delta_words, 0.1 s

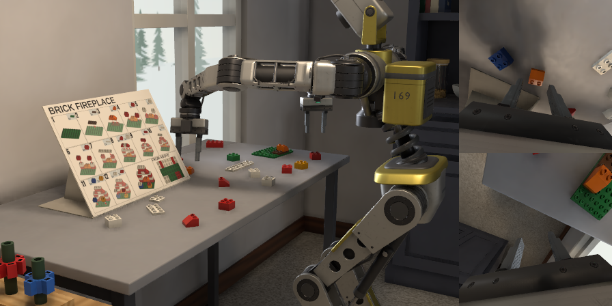R 318 407 2199, 0 100 0, -99 0 -14, 50. L -130 428 1837, -5 97 -23, 98 0 -21, 50. Base. Camera 479, 0 22 98, 100 0 0

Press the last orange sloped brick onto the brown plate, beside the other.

L right 1 away 1 B500500500
